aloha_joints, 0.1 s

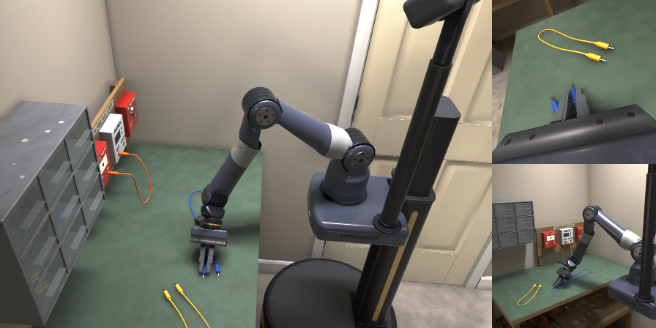R joints -17 65 87 -96 -46 -142, 501 298 15, 4 75 -66, 100 -6 0, 11. Torso joints 537. Base. Camera 367 1159 1065, 2 -80 -60, -100 -6 4
[-0.292, 1.138, 1.512, -1.684, -0.794, -2.474, 0.10, 0.537, 0.000, 0.000, 0.000]

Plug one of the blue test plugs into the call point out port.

[-0.292, 1.114, 1.532, -1.654, -0.775, -2.489, 0.00, 0.537, 0.000, 0.000, 0.000]
